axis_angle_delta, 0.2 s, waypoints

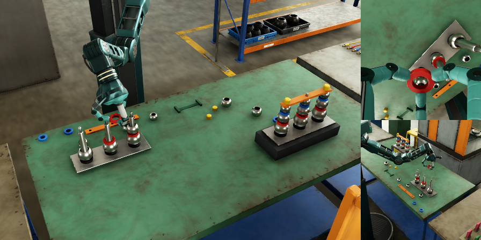R 378 -502 1027, 0 0 -100, -97 25 0, 36, tips 0 -27 135, 23 13 135, -22 13 135. Base. Camera 1148 -1167 1806, -47 63 -62, 80 60 0

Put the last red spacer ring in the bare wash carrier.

position: -8.4 -5.3 -1.1; rotation: -0.02 -0.02 -1.00 10.0; gripper: 2.2; thumb: 0.0 1.2 -0.6; index: -1.6 -1.3 -1.1; middle: 1.7 -1.4 -1.3
base: 0.0 0.0 0.0
